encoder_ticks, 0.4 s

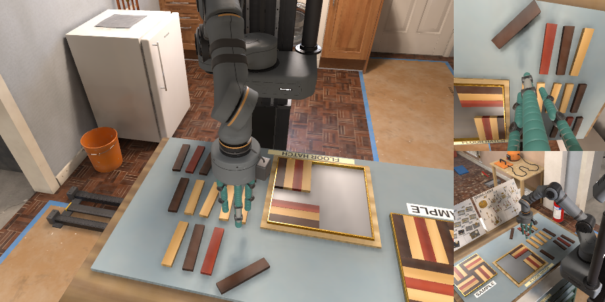R joints 42 -60 44 89 -14 55 -42, 574 23 69, -1 0 -100, 71 -71 0, 47. Torso joints 821. Base. Camera 1062 117 667, -75 -17 -64, -19 98 -4
2527,1367,2554,3058,1884,2674,1571,47,821,0,0,2048

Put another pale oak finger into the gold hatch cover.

2516,1540,2615,2931,1854,2750,1741,47,821,0,0,2048
